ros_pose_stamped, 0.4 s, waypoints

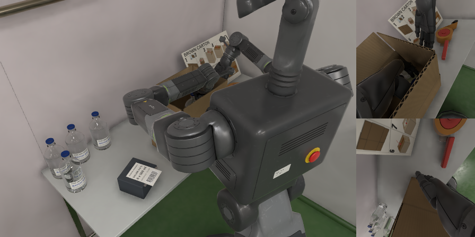R 586 -217 981, 5 96 -29, -1 -29 -96, 28, tips 55 104 74, 26 140 101, 4 154 102, -18 145 97, -40 123 85. L 456 -152 940, -17 -16 -97, -97 22 14, 49, tips 15 -14 124, 24 -77 125, 6 -77 125, -10 -41 61, -22 -40 55. Base. Camera -367 460 1705, 67 -37 -64, -49 -87 -2
right_pose: {position: {x: 0.5865, y: -0.2169, z: 0.9808}, orientation: {x: -0.803, y: 0.021, z: -0.016, w: 0.595}}
right_gripper: {position: 0.0281}
right_thumb: {thumb_x: 0.0555, thumb_y: 0.1038, thumb_z: 0.0742}
right_index: {index_x: 0.0262, index_y: 0.1402, index_z: 0.1011}
right_middle: {middle_x: 0.0040, middle_y: 0.1536, middle_z: 0.1016}
right_ring: {ring_x: -0.0176, ring_y: 0.1452, ring_z: 0.0971}
right_little: {little_x: -0.0395, little_y: 0.1228, little_z: 0.0853}
left_pose: {position: {x: 0.4559, y: -0.1520, z: 0.9400}, orientation: {x: 0.624, y: -0.772, z: 0.007, w: 0.117}}
left_gripper: {position: 0.0486}
left_thumb: {thumb_x: 0.0151, thumb_y: -0.0137, thumb_z: 0.1239}
left_index: {index_x: 0.0242, index_y: -0.0773, index_z: 0.1251}
left_middle: {middle_x: 0.0058, middle_y: -0.0771, middle_z: 0.1255}
left_ring: {ring_x: -0.0098, ring_y: -0.0412, ring_z: 0.0606}
left_little: {little_x: -0.0218, little_y: -0.0402, little_z: 0.0554}
base: {forward: 0.0000, left: 0.0000, turn_left: 0.000}

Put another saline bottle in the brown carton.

right_pose: {position: {x: 0.5861, y: -0.2169, z: 0.9810}, orientation: {x: -0.803, y: 0.021, z: -0.016, w: 0.595}}
right_gripper: {position: 0.0283}
right_thumb: {thumb_x: 0.0551, thumb_y: 0.1042, thumb_z: 0.0739}
right_index: {index_x: 0.0265, index_y: 0.1431, index_z: 0.0972}
right_ring: {ring_x: -0.0175, ring_y: 0.1452, ring_z: 0.0972}
right_little: {little_x: -0.0395, little_y: 0.1229, little_z: 0.0852}
left_pose: {position: {x: 0.4556, y: -0.1519, z: 0.9397}, orientation: {x: 0.625, y: -0.772, z: 0.006, w: 0.117}}
left_gripper: {position: 0.0470}
left_thumb: {thumb_x: 0.0154, thumb_y: -0.0149, thumb_z: 0.1241}
left_index: {index_x: 0.0242, index_y: -0.0781, index_z: 0.1250}
left_middle: {middle_x: 0.0066, middle_y: -0.0773, middle_z: 0.1254}
left_ring: {ring_x: -0.0098, ring_y: -0.0401, ring_z: 0.0652}
left_little: {little_x: -0.0214, little_y: -0.0389, little_z: 0.0594}
base: {forward: 0.0001, left: 0.0000, turn_left: 0.000}
